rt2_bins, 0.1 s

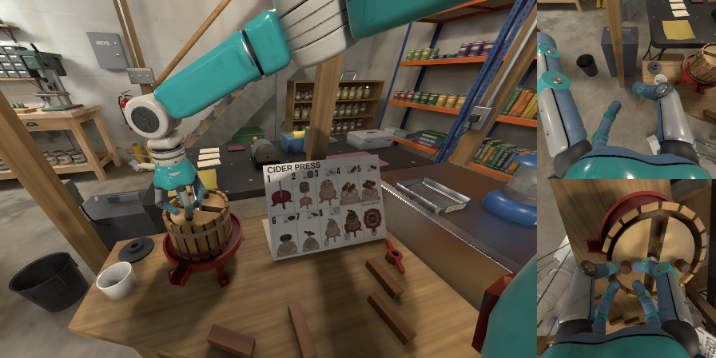R 539 -92 956, 4 -2 -100, -1 -100 2, 29, tips 0 -21 123, 21 0 123, 0 21 123, -24 0 124. L 478 370 1130, 76 -28 -59, 14 -81 57, 27, tips 0 20 123, 96 0 109, 0 -21 123, -96 0 109. Base. Head -36 30. Camera 149 -53 1230, 70 -51 -50, -59 -81 0

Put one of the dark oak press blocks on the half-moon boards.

0 128 128 141 128 128 128 196 128 128 128 128 128 128 128 128 128 128 128 128 128 128 128 128 128 128 200 128 128 128 128 128 128 128 128 128 128 128 128 128 128 128 128 128
